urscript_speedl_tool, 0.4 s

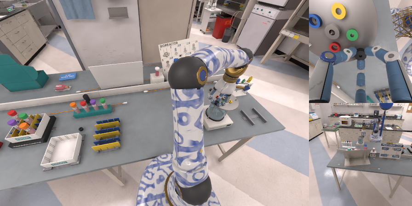R 340 485 447, 0 100 -1, -69 0 -72, 18, tips 0 -17 147, 16 9 146, -13 9 146. Base. Head -12 48. Camera 689, 0 74 67, 100 0 0

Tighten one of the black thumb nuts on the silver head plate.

speedl(in_tool([0.001, 0.002, -0.035, 0.00, -0.01, 0.02]), a=5)
rq_move(255)
set_thumb([0.000, -0.015, 0.008])
set_index([0.016, 0.011, 0.011])
set_middle([-0.015, 0.014, 0.010])
set_base([0.000, 0.000, 0.000])
set_head([0.00, 0.00])
